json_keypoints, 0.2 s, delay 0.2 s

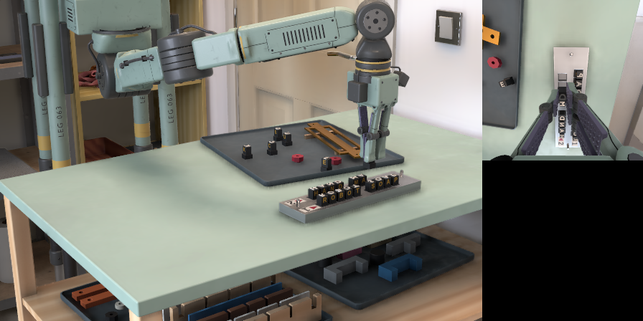R 777 319 84, 0 0 -100, 98 21 0, 12. Base. Camera 2009 -460 534, -88 37 -31, 39 92 -2
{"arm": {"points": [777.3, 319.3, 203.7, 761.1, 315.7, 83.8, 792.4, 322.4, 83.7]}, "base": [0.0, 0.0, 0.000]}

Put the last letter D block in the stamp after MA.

{"arm": {"points": [777.0, 319.1, 191.9, 762.7, 315.9, 71.9, 790.6, 321.8, 71.8]}, "base": [0.0, 0.1, 0.000]}
